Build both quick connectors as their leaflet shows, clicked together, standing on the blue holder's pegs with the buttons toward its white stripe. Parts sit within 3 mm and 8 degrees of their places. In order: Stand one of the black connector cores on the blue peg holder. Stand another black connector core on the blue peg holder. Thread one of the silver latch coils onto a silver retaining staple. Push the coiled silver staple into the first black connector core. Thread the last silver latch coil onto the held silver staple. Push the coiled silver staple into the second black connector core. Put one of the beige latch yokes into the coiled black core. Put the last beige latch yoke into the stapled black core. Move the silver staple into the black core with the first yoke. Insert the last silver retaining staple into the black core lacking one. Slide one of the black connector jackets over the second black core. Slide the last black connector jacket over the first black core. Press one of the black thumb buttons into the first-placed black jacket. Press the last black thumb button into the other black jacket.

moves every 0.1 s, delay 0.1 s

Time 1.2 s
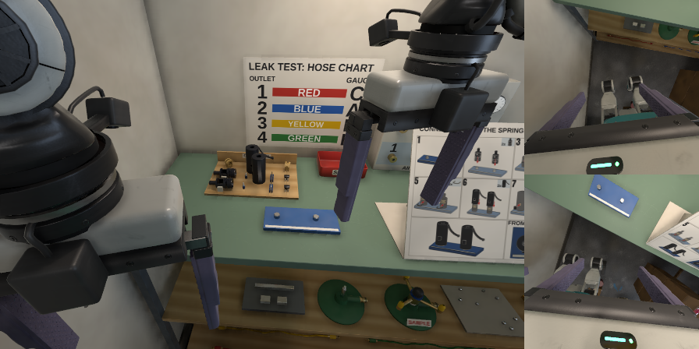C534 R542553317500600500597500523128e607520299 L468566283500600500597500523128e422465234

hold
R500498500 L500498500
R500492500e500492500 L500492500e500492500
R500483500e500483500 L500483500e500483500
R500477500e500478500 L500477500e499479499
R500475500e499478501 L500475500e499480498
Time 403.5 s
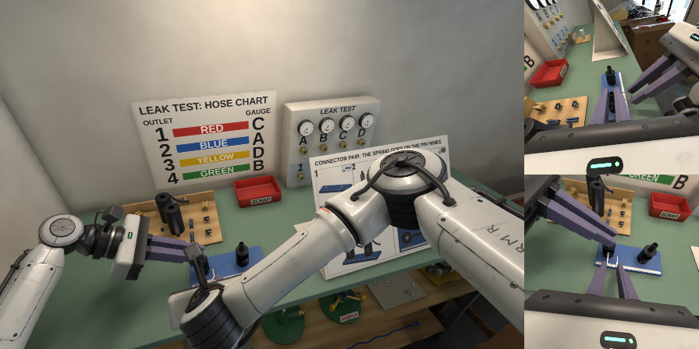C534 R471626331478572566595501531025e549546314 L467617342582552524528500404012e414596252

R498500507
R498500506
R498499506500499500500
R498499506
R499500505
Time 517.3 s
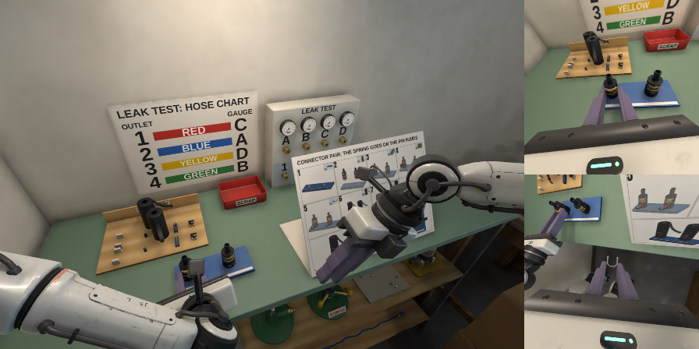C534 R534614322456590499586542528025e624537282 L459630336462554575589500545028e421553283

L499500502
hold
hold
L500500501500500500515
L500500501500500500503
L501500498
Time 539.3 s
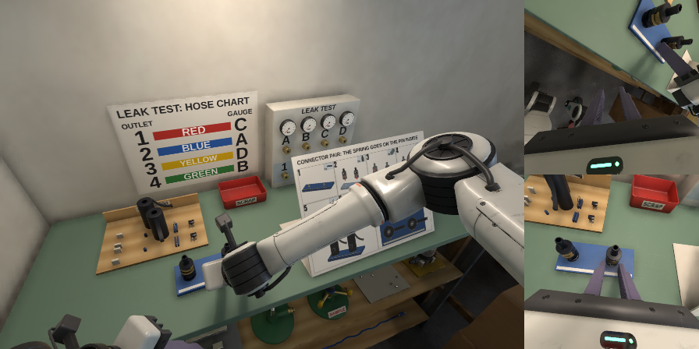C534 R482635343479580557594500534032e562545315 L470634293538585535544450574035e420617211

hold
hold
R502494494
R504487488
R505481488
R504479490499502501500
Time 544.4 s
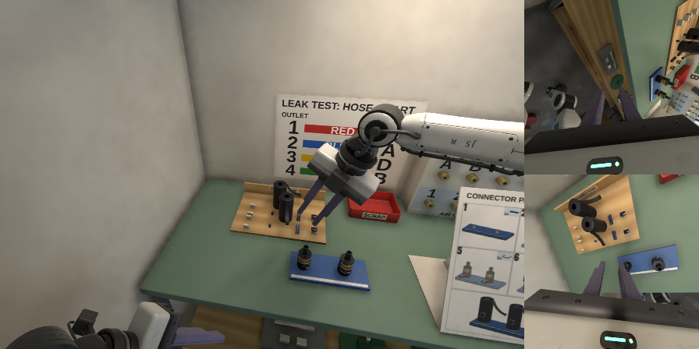C535 R527602358465593515572536441032e606535298 L478629295553578534532445577035e424616211

R501499528490513509500
R501500526491513509500
R502502524491513508500
R501502523491513509500
R500503522491513509500
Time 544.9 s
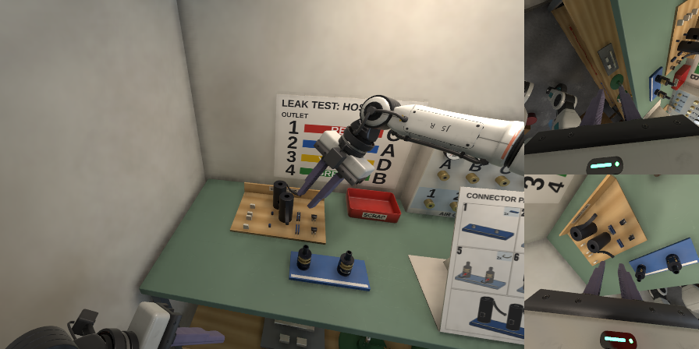C535 R529603371454589508551533421032e601539302 L479629296553578533532445577035e425617212

R500505520491513508500
R500507518492513508500
R500508516492513509500
R500509515491513509500
R499510514491514509500
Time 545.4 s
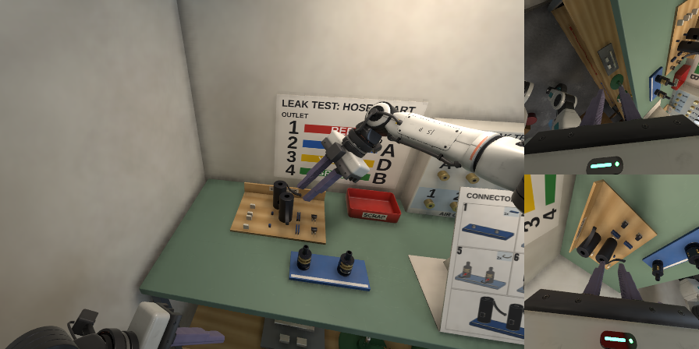C535 R529607382440580506522523405032e591546307 L479629296553578533532445577035e425617212

R498511512492514509500
R499513510492513509500
R499514509492513509500
R499515507492513509500
R499516505492512509500
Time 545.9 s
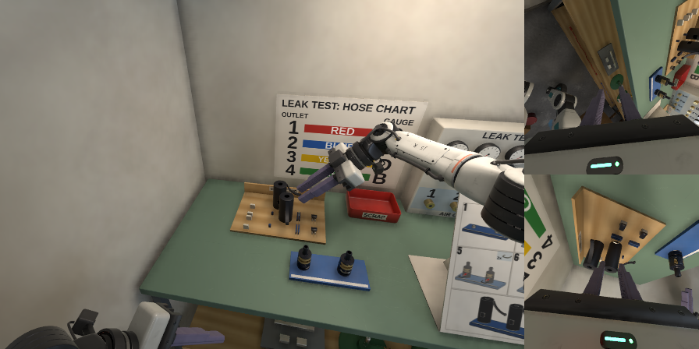C535 R528614387429570510494508400032e587554308 L479629296553578533532445577035e425617212

R499517504494510507500
R499518502496508505500
R499519501498505503500
R500519500
R500512500
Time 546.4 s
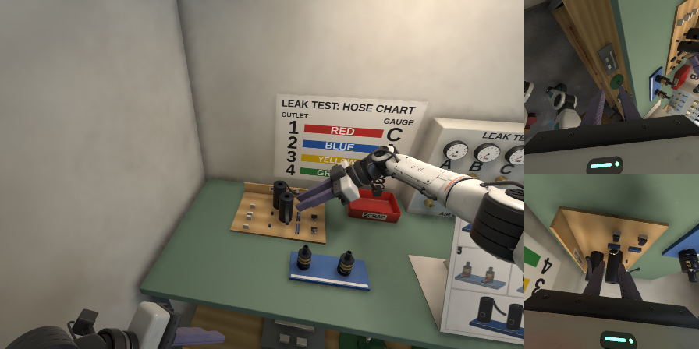C535 R528623389424564514481500402032e586560307 L479629296553578533532445577035e425617212

hold
hold
hold
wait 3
R499504501
R498509502500499501500
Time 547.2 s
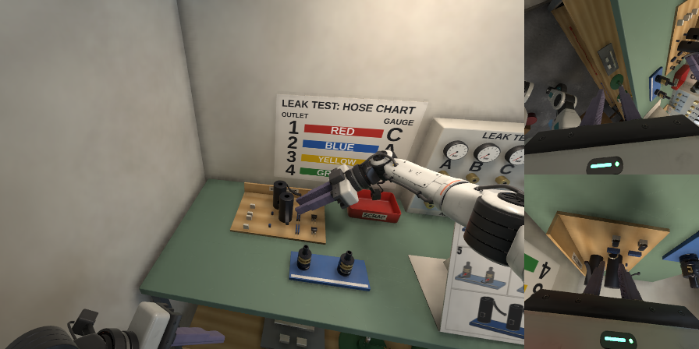C535 R528625388425564514482500402032e585562307 L479629296553578533532445577035e425617212

R498510501
R499508500500500500500
R500505500
R500503500
hold
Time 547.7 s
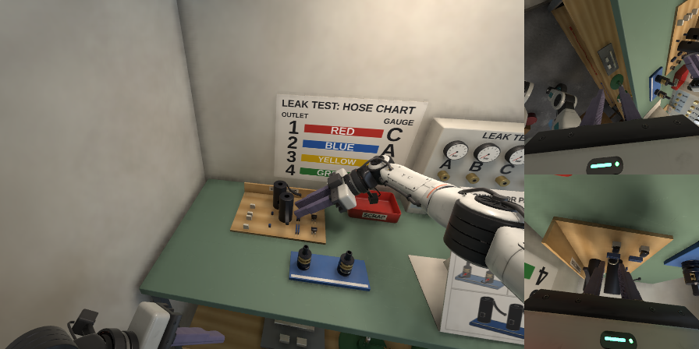C535 R527629389424564514482500402032e578564308 L479629296553578533532445577035e425617212

hold
R501500500500500500493
hold
hold
R499500500500500500493
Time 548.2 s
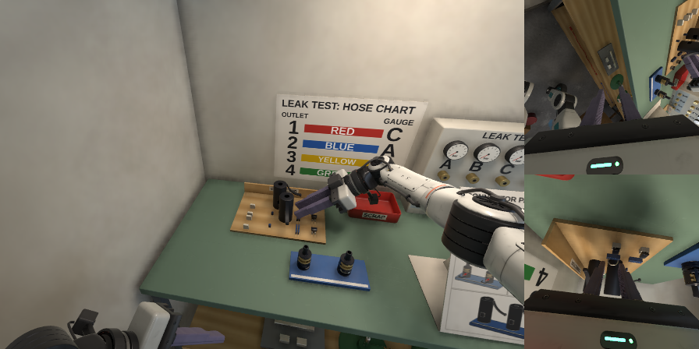C535 R527629389424564514482500402026e578564308 L479629296553578533532445577035e425617212

hold
R500500500500500500493
R500500500500500500504
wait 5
R500494500
R500489500
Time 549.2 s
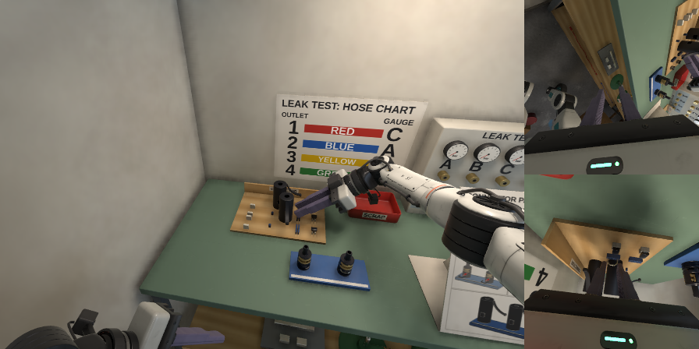C535 R527629389424564514482500402025e578564308 L479629296553578533532445577035e425617212

R500487500501498498500
R501490499503496496500
R502490497505494493500
R503489495506492491500
R504487492507491490500e517480499
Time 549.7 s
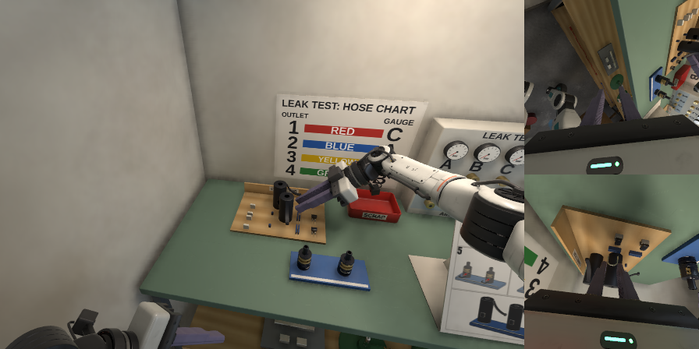C535 R526623388427568512488505401025e583559307 L478629295553578534532445577035e424616211

R505486489508490488500
R507485486508489488500
R507485483508489488500
R507485481508489488500
R506485480508489488500
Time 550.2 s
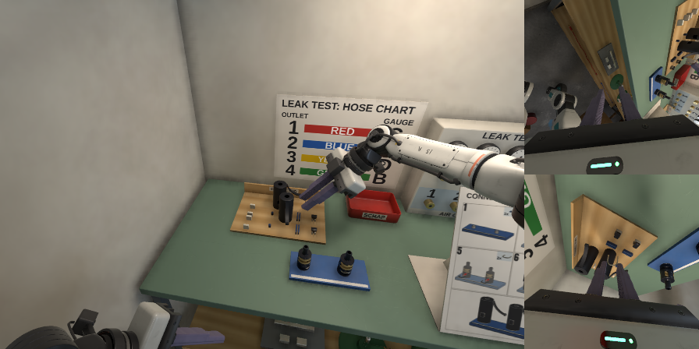C535 R531616382442580512509521403025e596549305 L479629296553578533532445577035e425617212

R506486478508489488500
R506487477508489487500
R506489475508489487500
R505490474508489488500
R504491474508489488500
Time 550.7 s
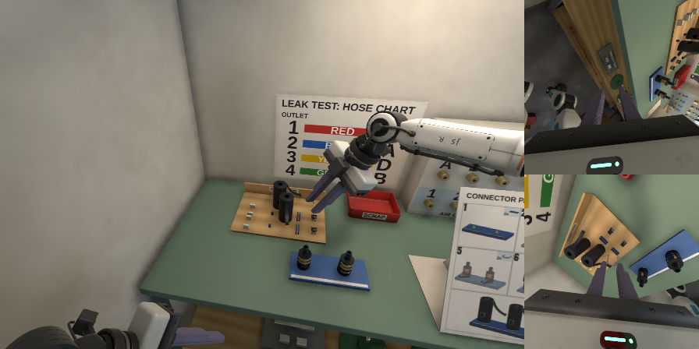C535 R534608368461591517538532413025e607537298 L479629296553578533532445577035e425617212

R504492474508489488500
R503494474508489488500
R502496473507489487500e504488495
R501498474508489487500
R500499473508489488500
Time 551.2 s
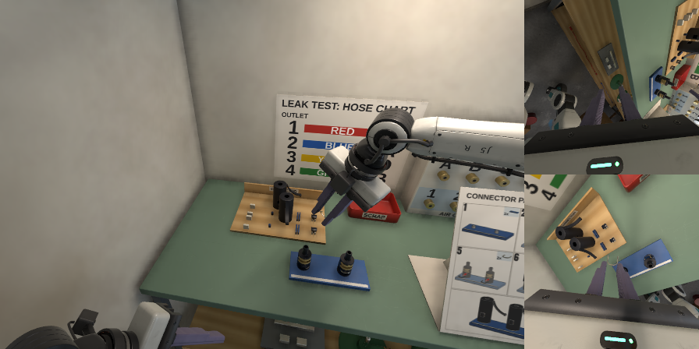C535 R536604354479594526562533429025e611532293 L479629296553578533532445577035e425617212

R498502470508490488500
R496506466508490488500
R492511463508489487500
R489516462508489487500
R487522466508490488500e472500521
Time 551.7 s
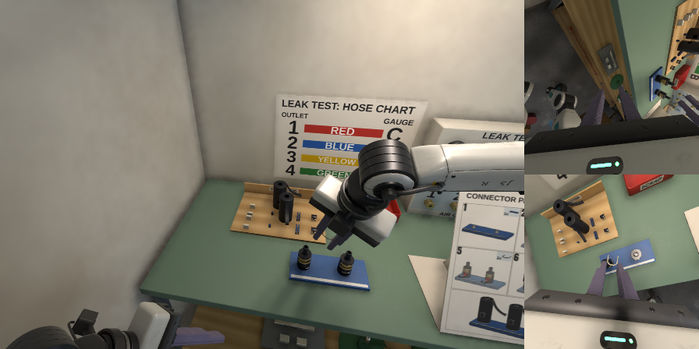C535 R534608335495592539582526449025e608531296 L479629296553578533532445577035e425617212

R486527472508489488500
R485529479509489488500
R485530486509489488500
R487529495508489488500
R491527504508490488500
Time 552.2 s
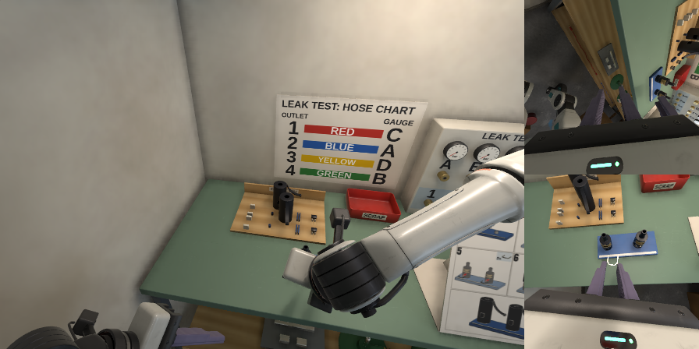C535 R526623324506584554595512471025e585537310 L479630296553578533532445577035e425617212

R495521511507491490500
R499515516506493492500
R502512518503496496500
R503510517
R502505511
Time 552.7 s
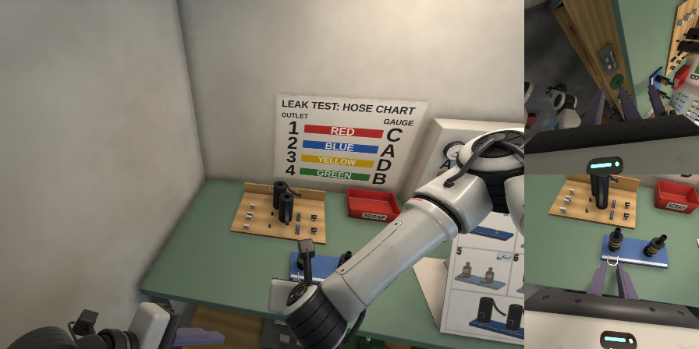C535 R523632330510577563599500484025e575541312 L478629295553578534532445577035e424616211

R501501503500500500500
hold
hold
hold
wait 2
R500500503497501500500
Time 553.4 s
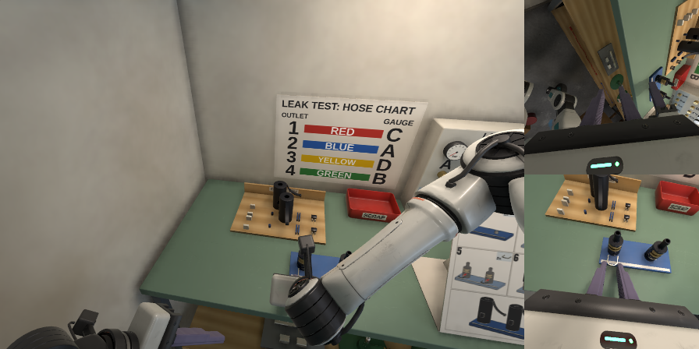C535 R525634333510577563599500484025e578542312 L479630296553578533532445577035e425617212

R500499505495501501500
R501499506496501501500
R501499506
R501500505
R501500505
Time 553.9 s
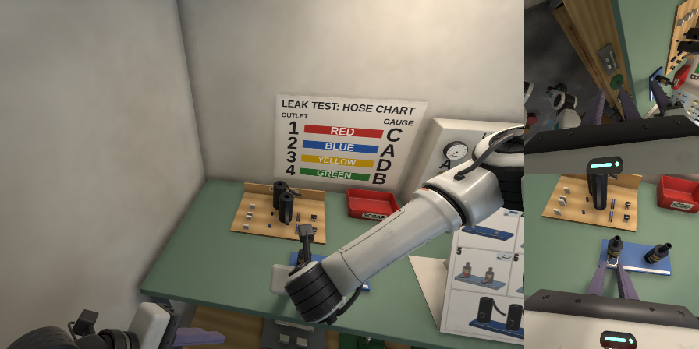C535 R525634336511580559598500482025e580540311 L479630296553578533532445577035e425617212

R501500506
R501500505
R501500505
R501500505
R501500504
